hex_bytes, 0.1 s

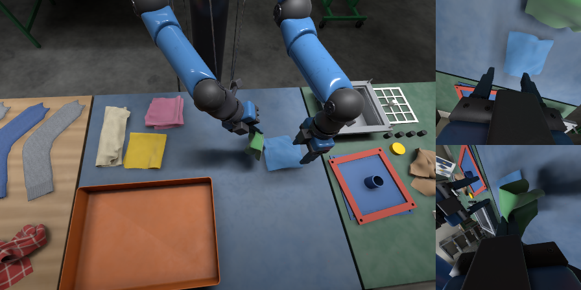R 155 537 280, 69 72 -1, -72 69 1, 6. L 303 573 224, 1 99 -11, -13 11 99, 60. Base. Camera 704, 5 92 39, 100 -6 0

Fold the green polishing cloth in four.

800800800800800800FFF8008008008008008005D2800800800
